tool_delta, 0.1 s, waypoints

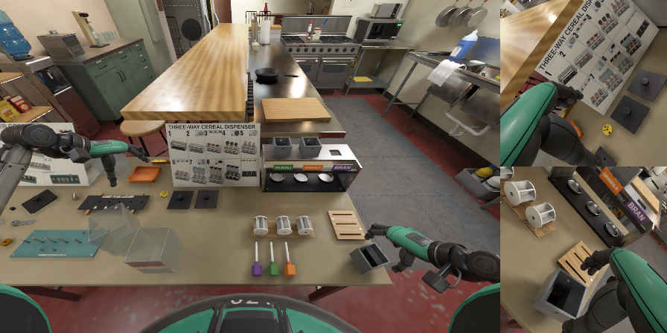R 399 539 168, -1 100 0, -28 0 96, 80, tips 15 -1 124, 24 94 125, 7 94 125, -10 41 66, -22 39 60. L -386 393 367, -1 100 1, -43 0 -90, 96, tips 15 12 123, 21 -106 124, 4 -106 125, -13 -107 122, -28 -104 102. Base. Head 0 45. Camera 1458, 0 71 70, 100 0 0

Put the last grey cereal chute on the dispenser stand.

R507502508500500500501t500500500i500500500m500500500l501500499 L500500500 B500500500 E496497
